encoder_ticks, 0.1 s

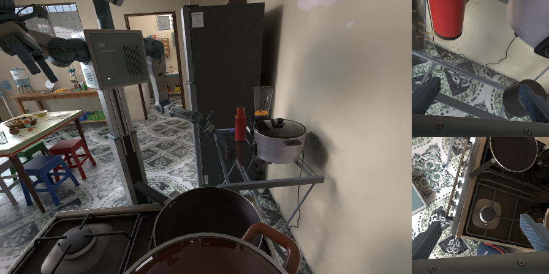R joints 13 110 131 -74 62 -27, 439 -384 1380, 40 17 -90, 86 -41 30, 110. L joints -16 10 106 -30 -65 -102, 432 415 882, 45 56 -69, 86 -47 17, 110. Torso joints 939. Camera 1173 -497 1422, -63 65 -42, 74 67 -6
2191,3300,3536,1206,2755,1736,110,1866,2164,3259,1703,1305,883,110,939

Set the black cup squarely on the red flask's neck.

2190,3301,3536,1207,2754,1735,110,2013,2083,3190,1747,1150,762,110,939
